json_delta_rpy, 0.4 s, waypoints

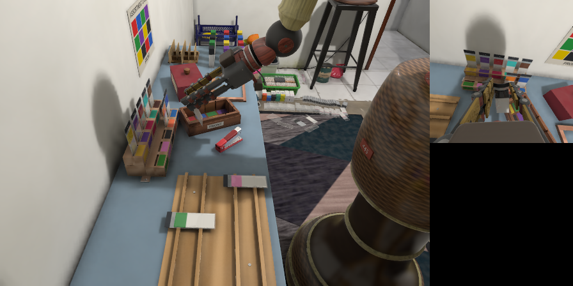R 670 -116 161, 80 -8 -59, 3 -98 17, 39. Camera 611 536 553, -1 -76 -65, -100 1 0

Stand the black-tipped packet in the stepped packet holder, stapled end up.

{"arm": {"position": {"x": 47.0, "y": 7.2, "z": 6.7}, "rotation": {"roll": 8.5, "pitch": -15.5, "yaw": -1.8}, "grip": 0.29}}
